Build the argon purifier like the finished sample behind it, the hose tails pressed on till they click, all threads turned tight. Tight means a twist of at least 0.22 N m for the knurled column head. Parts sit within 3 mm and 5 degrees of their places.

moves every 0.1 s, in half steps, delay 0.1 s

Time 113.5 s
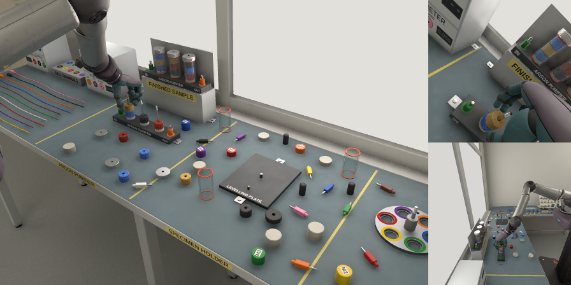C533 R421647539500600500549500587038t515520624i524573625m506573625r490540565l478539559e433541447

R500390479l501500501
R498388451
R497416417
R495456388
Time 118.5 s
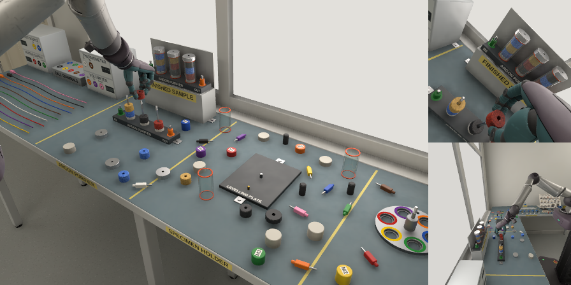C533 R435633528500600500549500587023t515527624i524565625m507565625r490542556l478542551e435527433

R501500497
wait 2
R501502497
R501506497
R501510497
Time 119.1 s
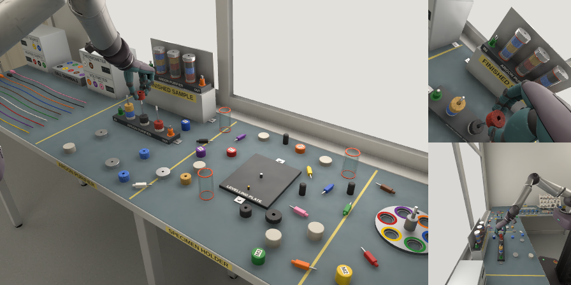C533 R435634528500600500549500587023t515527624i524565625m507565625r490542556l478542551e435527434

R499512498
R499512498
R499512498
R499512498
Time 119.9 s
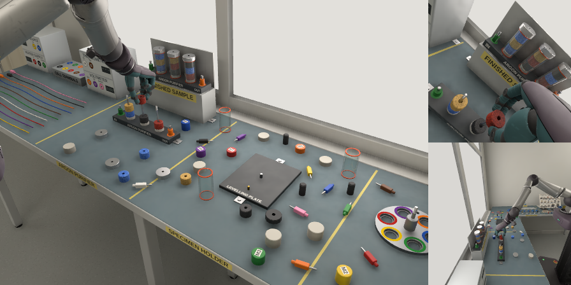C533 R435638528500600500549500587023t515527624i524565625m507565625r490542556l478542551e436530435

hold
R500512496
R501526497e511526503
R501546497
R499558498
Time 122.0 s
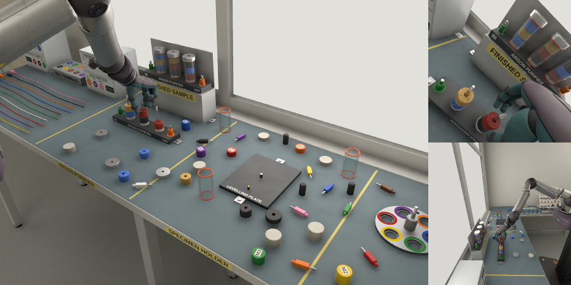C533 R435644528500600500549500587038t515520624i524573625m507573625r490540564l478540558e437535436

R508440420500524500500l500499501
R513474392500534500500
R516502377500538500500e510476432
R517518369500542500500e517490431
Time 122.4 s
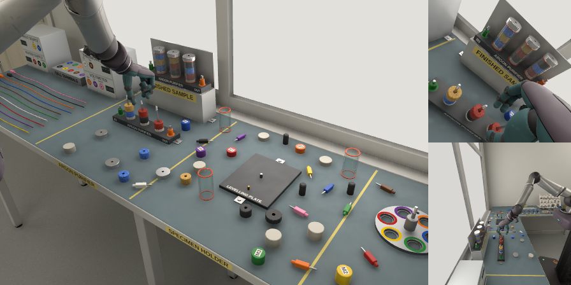C533 R437633516500600500560500580038t515520624i524573626m507573625r490540566l478539559e436523425

R517528369500542500500e521502436
R515538375500544500500e522512444
R514556389500538500500e528532459
R511576414500528500500e537556475
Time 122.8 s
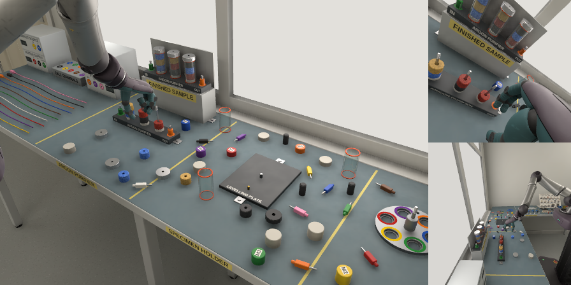C533 R440638496500600500577500564038t515520624i524573626m507573625r490540566l478539559e439524415

R508586441e539570488
R504580466e534570499
R499560482e524556505
R498534492e511532508
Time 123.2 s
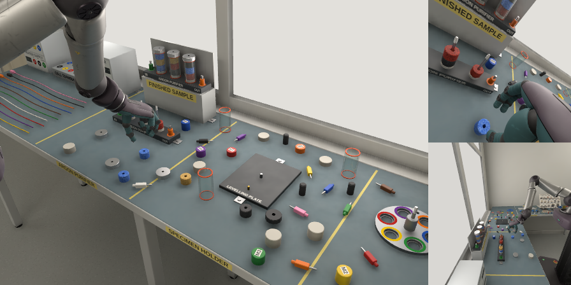C533 R441651486500600500582500557038t515520624i524573625m507573625r490540566l478539559e445535414

R496514497500500500500e505516504
hold
hold
hold
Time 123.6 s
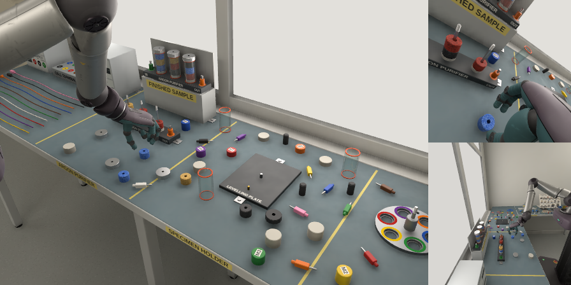C533 R441654486500600500582500557038t515520624i524573626m507573625r490540566l478539559e445536414

hold
hold
hold
R500500500
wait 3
R497514499
R497530499
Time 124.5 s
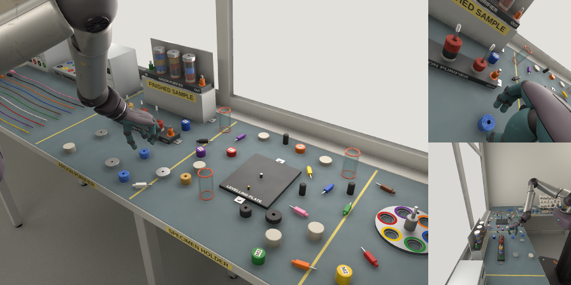C533 R441654486500600500582500557038t515520624i524573626m507573625r490540566l478539559e446537415

R497546499
R499548498t500505500i500494500m500495500
R499538498
Rt500505500i500494500m500495500
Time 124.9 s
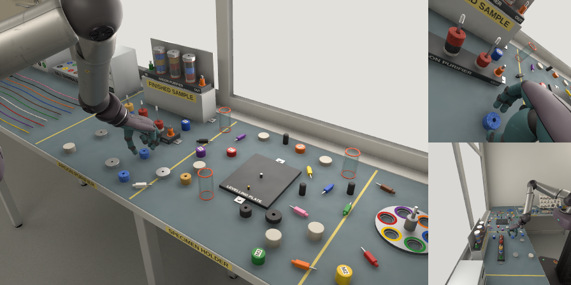C533 R441660486500600500582500557032t515523624i524570626m507571625r490540566l478539559e447543417

R499510498t500504500i500494500m500495500
Rt500504500i500494500m500495500
Rt500499500i499499500m500495500
Rt500505499i499498499m500499499
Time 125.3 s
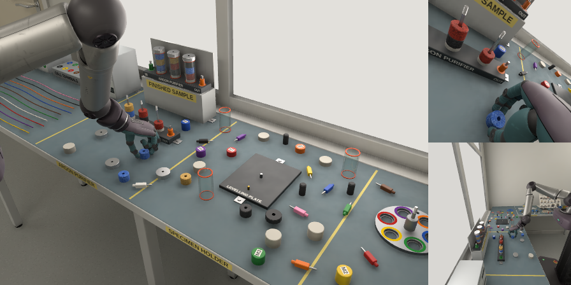C533 R441662486500600500582500557024t515526625i524564626m507566626r490540566l478539559e448544417

Rt501511497i499495498m499497498r500500498l501500498
Rt501517496i499493498m499495498r500500497
Rm500494498r500500497l501501497
Ri499492498r500500497
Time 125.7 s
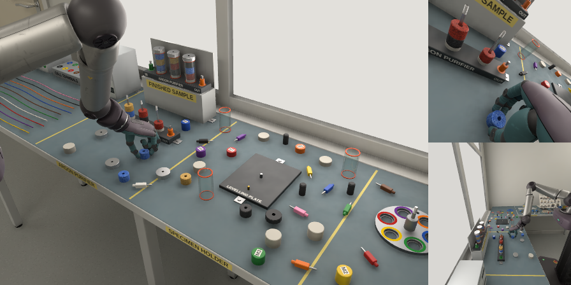C533 R441663486500600500582500557022t515527624i524564625m506565625r490540563l479539557e448544417

R499490498r500500497l501500498e500496496
R499474498r500500497l500500498e496480493
R498446501e489454488
R499416503r500501497l500500498e477424483
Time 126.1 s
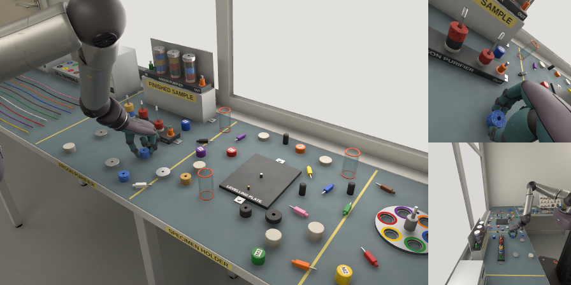C533 R441660486500600500582500557022t515527624i524564626m507565625r490540560l479540554e447542416

R502392512e464404485
R507380526500498500500t502514496r500501497l500501498e453394490
R511382549500494500500e451402502
R517394573500488500500e451420516
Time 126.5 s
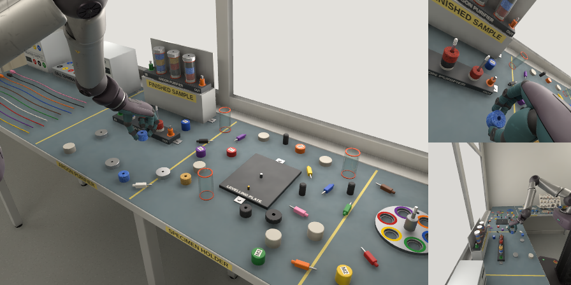C533 R442643490500600500582500557022t515527624i524564626m507565625r490541557l478541552e441527414

R523410595500484500500r500501499l500501499e460446531
R527424611500482500500e470470542
R527446615500482500500e484496550
R526476609500482500500e498522554
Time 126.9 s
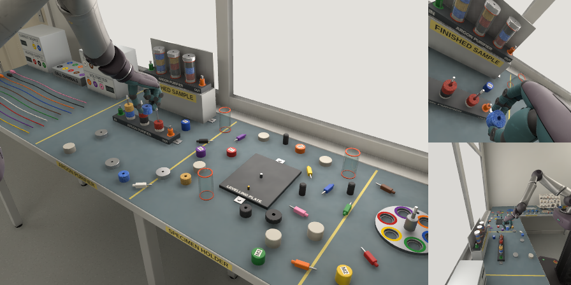C533 R446630506500600500577500564022t515527624i524564626m507565625r490542556l478542551e436520420

R521506587500486500500
R514528554
R507532526
hold
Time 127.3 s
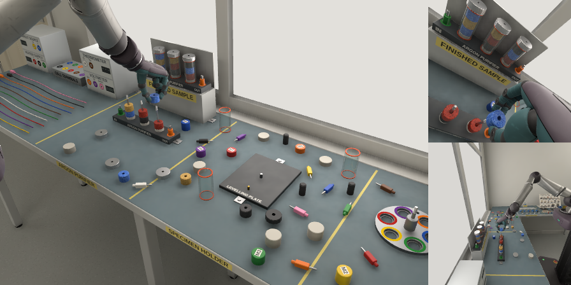C533 R449632517500600499573501569022t515527624i524564626m507565625r490542556l478542551e437525427

hold
hold
hold
R498500497
R498504497
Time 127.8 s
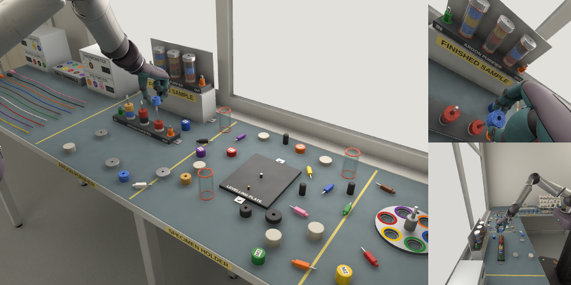C533 R449634517500600500573500569022t515527624i524564626m507565625r490542556l478542551e437526427

R498506497
R498510497
R498512497
R499512498
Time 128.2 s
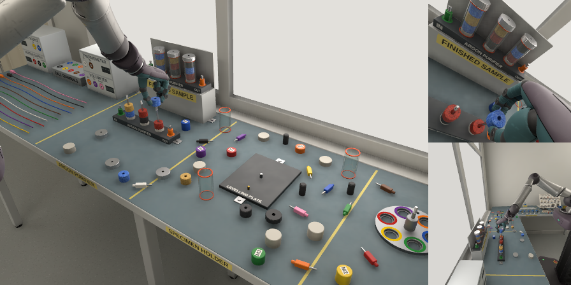C533 R449635517500600500573500569022t515527624i524564626m507565625r490542556l478542551e437527428

R499512498
R499510498
R501510497
R501508497
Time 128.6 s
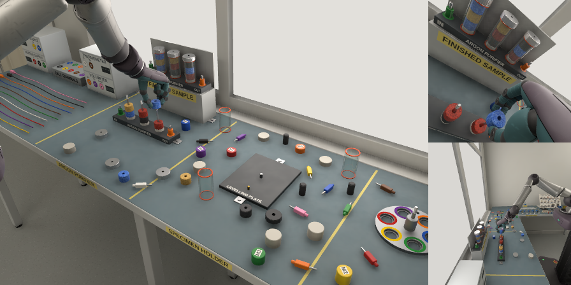C533 R449637517500600500573500569022t515527624i524564626m507565625r490542556l478542551e438529429

hold
hold
hold
hold
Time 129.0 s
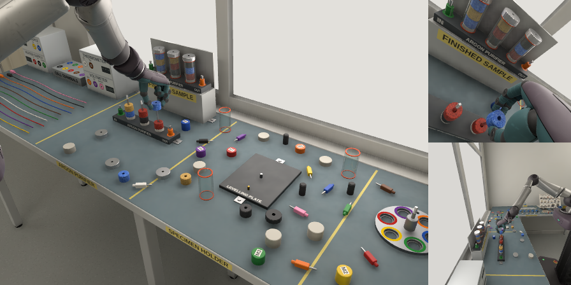C533 R449638517500600500573500569022t515527624i524564626m507565625r490542556l478542551e438529429

R498510497
R498526497
R498546497
R499558498
R499556498e517548511
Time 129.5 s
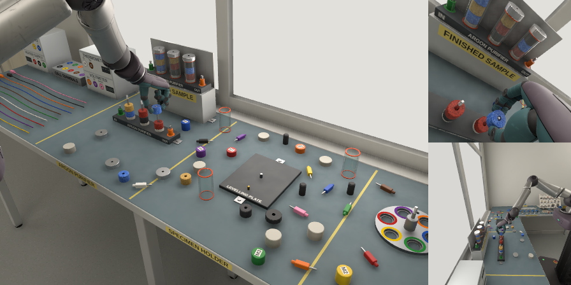C533 R449644517500600499573500569022t515528624i524564626m507565625r490542556l478542551e439533430

R499544498t502510497i499494498m499495498r499501500e514542508
R499528498t501504499i500498499m500498499r500501500e511528503
Rt500499500i500501500m500501500r500499500e505516502
R499506498t500497500i500503500m501504500r500499500
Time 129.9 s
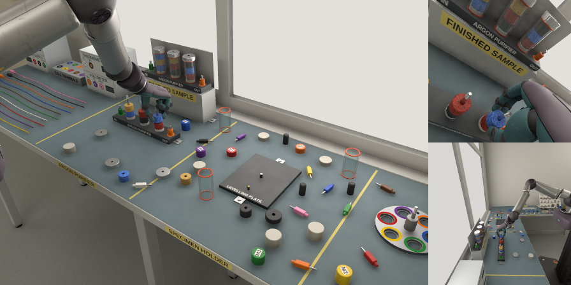C533 R449650517500600500573500569024t516526624i525565625m506566625r490542556l478542551e441538431

Rt500495500i500505500m500505500
Rt500493500i499509500m500507500r500500503l500499501
Rt500496500i499507500r500499504l501498505
Ri499503500m500502500r500499507l500499504
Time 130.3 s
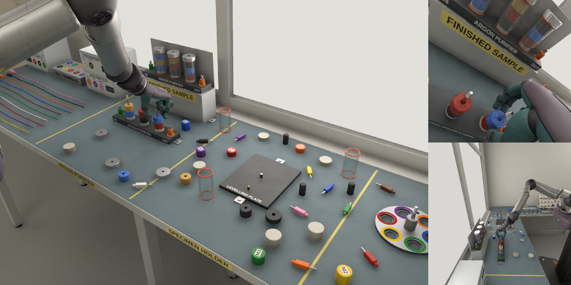C533 R449650517500600500573500569038t515520624i524573626m507573625r490541559l478540553e441539431

Rl500499503
R499488498r500500504l500500502
R499470498
R498440497r500500502l501500502
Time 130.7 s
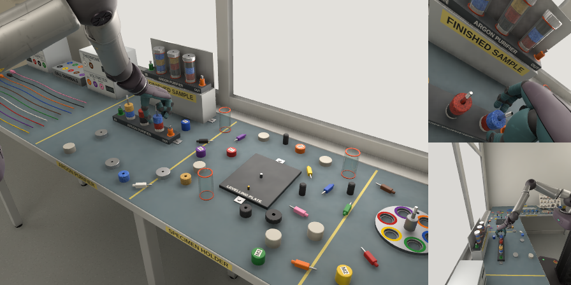C533 R449649517500600500573500569039t515520624i523573625m507573625r490541565l478540557e441538431

R497408490
R492394473500498500500l500500502
R481396442500496500500
R470422409500494500500e478418416
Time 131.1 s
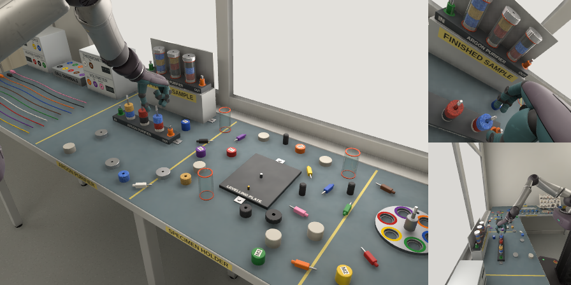C533 R448634514500600500572500569039t515520624i523573625m507573625r490540566l478540559e437525426

R463462383501492502500
R458496368501492502500
R455518362501490502500e504482404
R455526361500490500500e509496401
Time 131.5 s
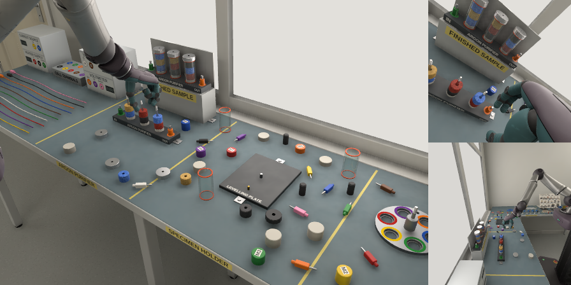C533 R442630495500600500569499572039t515520624i523573625m507573625r490540566l478540559e436517411

R453530362498490501500e513508396
R455536361498490501500
R455542365498490501500
R457558377500492500500
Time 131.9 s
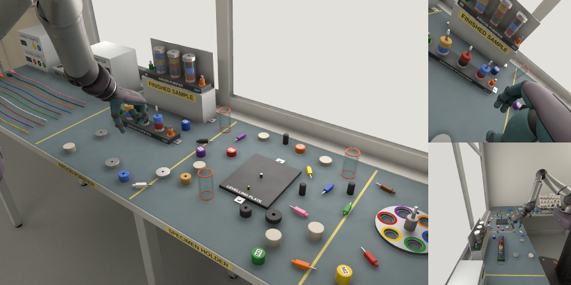C533 R435636474500600500565500576039t515520624i523573625m507573625r490540566l478540559e438519394

R464578399500494500500e539592410
R474590428
R484586459
R491566480500498500500
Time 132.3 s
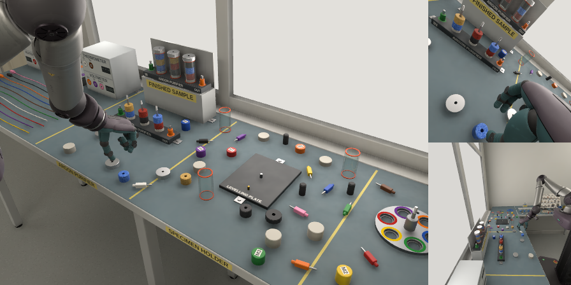C533 R431649460500600500563500578039t515520624i523573625m507573625r490540566l478540559e444534382

R496540493
hold
hold
hold
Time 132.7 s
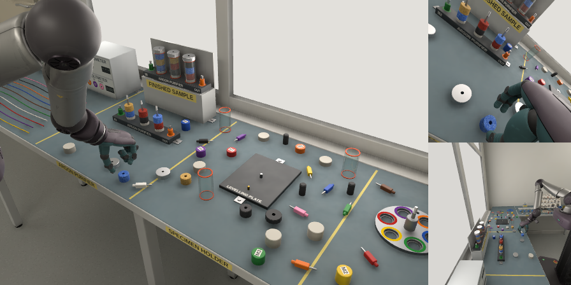C533 R430654459500600500562500578039t515520624i523573625m507573625r490540566l478540559e446540382

hold
R502514499
R504530495
R504546495e514556492
R503548496t500505500i500495500m500495500
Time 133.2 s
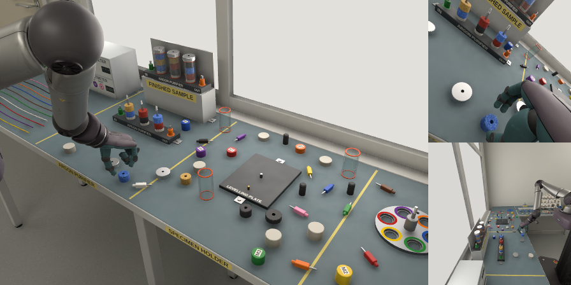C533 R431657459500600500562500578039t515520624i523573625m507573625r490540566l478540559e447544382

R501538497
R499522498i500495500m500495500
Rt500504500i500495500m500495500
Ri500495500m500495500
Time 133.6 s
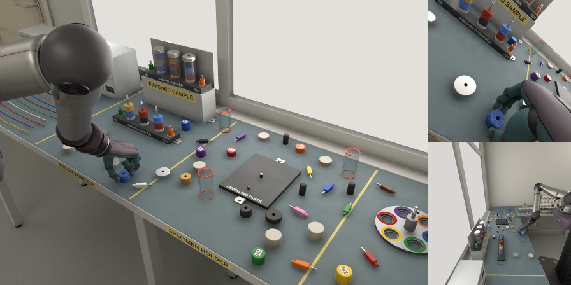C533 R431662459500600500562500578027t515525624i523567626m507567625r490540566l478540559e449549381

Rt500504500i500494500m500495500
Rt500502499i500498499m500499499
Rt500508498i500497499m500498499r500500498l501500499
Rt501514497i499495498m499496498r500500497l501500497
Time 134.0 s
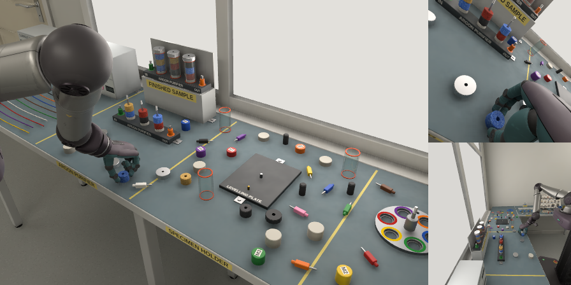C533 R431662459500600500562500578025t515525624i524565625m507565625r490540566l478540559e449549381

Rt501515497i499494498m499494498
Ri499492498m500493498r500500497l500500498
R497490499r500500497l500500498
R498472501r500500497l500501498
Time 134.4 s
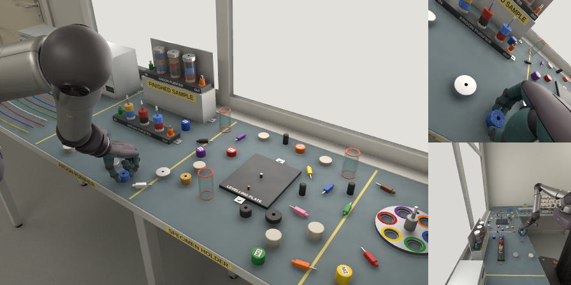C533 R431662459500600500562500578022t515527624i524565625m507564625r490540562l479540556e449549381

R497444511t502514496r500500497l501501498
R496414525e477406524
R491400551500498500500m499493497r500501497l500501498e471392546
R487402580500496500500
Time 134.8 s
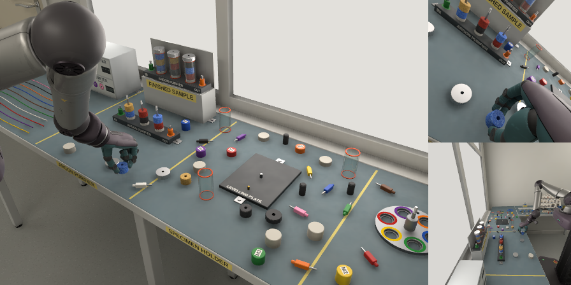C533 R431652462500600500563500578022t515527624i524565626m507564625r490541559l479541553e446537384

R483416605500492500500
R481434627500492500500r499501499l500500498e476434617
R480448637500490500500e478454617
R480456641500492500500
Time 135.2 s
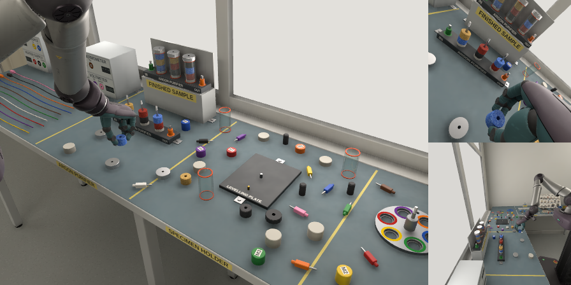C533 R429640480500600500559500581022t515527624i524565626m506564625r490542557l478541551e442525401

R480458641502492499500r500501499
R480458641502492499500e469480609
R480458641502490499500e469488600
R480460641501490502500e468494595
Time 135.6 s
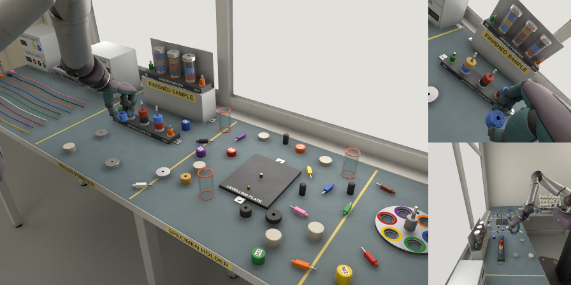C533 R426634503500600500555500583022t515527624i524565626m506564625r490543556l478541550e437521418

R480460641501492502500e467502594
R482460640500492500500e470508590
R481470634502492499500
R482490624502492499500
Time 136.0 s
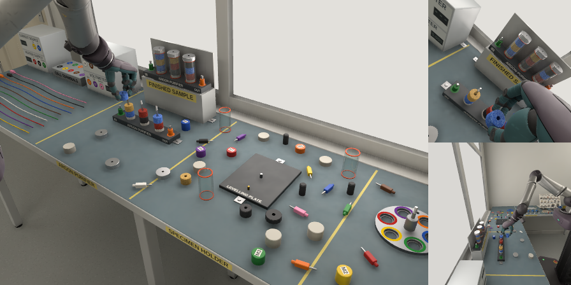C533 R423628525500600499551501586022t515527624i524565626m506564625r490543556l478541550e432522433

R485514600
R492534564502496499500
R496536530
R499526507
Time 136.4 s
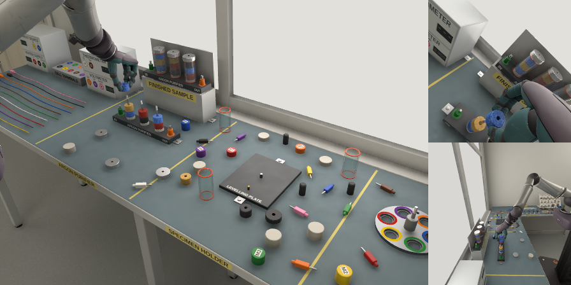C533 R421632539500600499549500587022t515527624i524565626m506564625r490543556l478541550e430529443

hold
hold
hold
hold
hold
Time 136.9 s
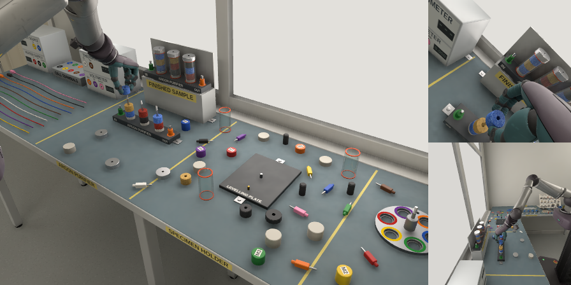C533 R421634539500600500549500587022t515527624i524565626m506564625r490543556l478541550e430530444

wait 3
R503500496i498491497m500494498
R503502496
R504506495
R503510496
R501512497
